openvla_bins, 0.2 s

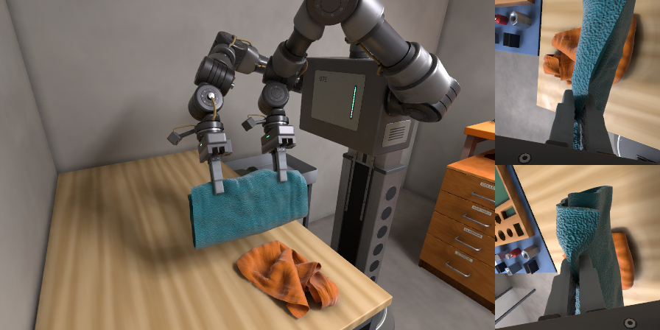R -68 55 641, 16 98 -13, -32 18 93, 6. L 84 31 696, 8 98 -17, -31 18 93, 8. Base. Camera 1320, 0 -92 -39

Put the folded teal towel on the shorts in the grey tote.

128 128 128 128 128 128 10 128 128 128 128 128 128 12 128 128 121
